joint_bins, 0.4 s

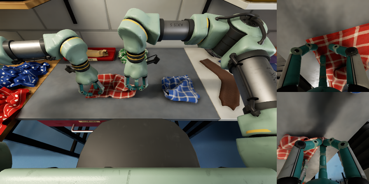R joints 102 13 -87 107 -114 112 60, 406 9 851, 0 0 -100, -100 4 0, 2, tips 0 -11 143, 7 4 142, -7 4 142. L joints 103 48 -101 119 -115 103 49, 429 220 795, 1 0 -100, 98 19 1, 34, tips 0 26 146, 21 -12 146, -21 -12 145. Torso joints 174. Base. Head 0 52. Camera 100 1 1203, 62 0 -78, 0 -100 0

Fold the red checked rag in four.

128 128 128 128 128 128 128 28 128 128 128 128 128 128 128 128 128 128 128 128 128 128 128 128 41 128 117 125 112 138 122 144 137 123 128 128 128 128 128 128
